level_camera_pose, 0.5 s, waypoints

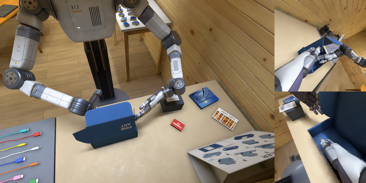R -170 793 456, -3 75 66, 74 46 -49, 29, tips 55 104 74, 27 143 97, 4 153 102, -17 145 98, -40 123 85. L 10 678 471, -93 16 32, 25 -34 91, 31, tips 56 -104 74, 27 -143 96, 3 -156 99, -18 -145 98, -40 -123 85. Base. Camera 1646, 1 80 60, 100 -2 0
R457698364497575566574546451029t500500500i500500500m500500500r500500500l500500500 L503670368407516532525466591031t500500500i500500500m500500500r500500500l500500500 B500500500

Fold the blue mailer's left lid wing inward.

R457700365494572569572551453029r489492506 L487671356407532519511475596029i500499501m503506507
